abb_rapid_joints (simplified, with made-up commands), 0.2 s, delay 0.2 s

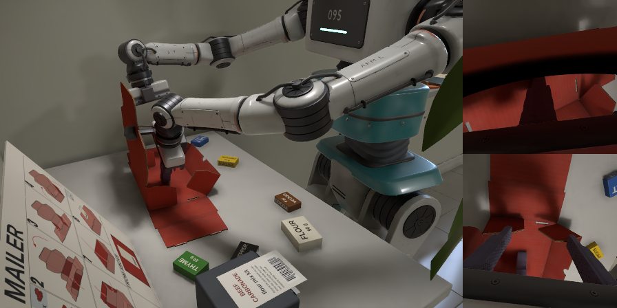R joints 64 33 -55 65 -104 103 -71, 529 -247 883, -17 19 -97, -98 -14 15, 99. L joints 68 -1 -84 53 -96 57 -124, 538 -139 817, 6 -48 -87, 10 -87 49, 0. Torso joints 383. Base. Camera 604 661 1256, -28 -86 -43, -95 32 -2
T_ROB_R: MoveAbsJ [63.7,33.4,-54.8,65.5,-103.8,102.6,-71.5], v10, fine, tool0;
T_ROB_R: g_MoveTo 98.7;
T_ROB_L: MoveAbsJ [67.6,-1.3,-83.6,52.8,-95.9,57.0,-124.5], v10, fine, tool0;
T_ROB_L: g_MoveTo 0.0;
Set_torso [383.5];
Set_base [0.0,0.0,0.0];

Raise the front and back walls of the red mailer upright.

T_ROB_R: MoveAbsJ [64.5,30.1,-56.2,58.8,-105.3,101.0,-74.0], v150, fine, tool0;
T_ROB_R: g_MoveTo 79.0;
T_ROB_L: MoveAbsJ [67.2,-2.1,-83.6,50.9,-95.6,57.2,-125.5], v40, fine, tool0;
Set_torso [382.1];
